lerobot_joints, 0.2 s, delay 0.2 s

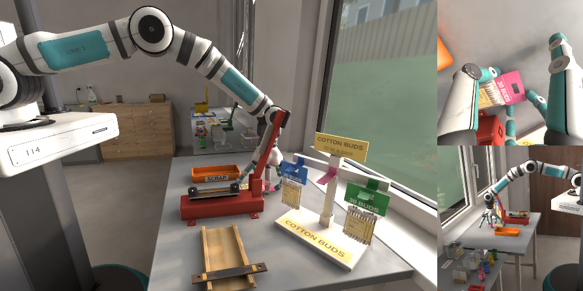R joints -29 66 63 0 51 77, 653 327 15, 0 -1 -100, 67 -74 0, 68, tips 0 -41 146, 98 -32 141, 23 31 146, -27 38 147, -104 -34 136. Torso joints 656. Base. Camera 660 -343 386, -25 92 -32, 97 25 -2
{"j1.pos": -28.9, "j2.pos": 66.5, "j3.pos": 62.8, "j4.pos": -0.3, "j5.pos": 50.8, "j6.pos": 76.9, "grip.pos": 43, "thumb_x.pos": 0.0, "thumb_y.pos": -41.4, "thumb_z.pos": 146.5, "index_x.pos": 98.1, "index_y.pos": -32.0, "index_z.pos": 140.6, "middle_x.pos": 22.7, "middle_y.pos": 31.4, "middle_z.pos": 146.2, "ring_x.pos": -26.7, "ring_y.pos": 37.8, "ring_z.pos": 146.8, "little_x.pos": -104.1, "little_y.pos": -33.6, "little_z.pos": 136.2, "t1.pos": 656.4, "forward.pos": 0.0, "left.pos": 0.0, "turn_left.pos": 0.0}

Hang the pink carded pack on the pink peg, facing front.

{"j1.pos": -28.3, "j2.pos": 62.7, "j3.pos": 62.8, "j4.pos": -0.6, "j5.pos": 51.1, "j6.pos": 75.9, "grip.pos": 34, "thumb_x.pos": 0.0, "thumb_y.pos": -36.8, "thumb_z.pos": 145.4, "index_x.pos": 97.5, "index_y.pos": -32.0, "index_z.pos": 141.0, "middle_x.pos": 20.7, "middle_y.pos": 30.4, "middle_z.pos": 145.2, "ring_x.pos": -22.8, "ring_y.pos": 30.5, "ring_z.pos": 145.9, "little_x.pos": -97.8, "little_y.pos": -31.2, "little_z.pos": 141.1, "t1.pos": 656.3, "forward.pos": -0.1, "left.pos": 0.0, "turn_left.pos": 0.0}
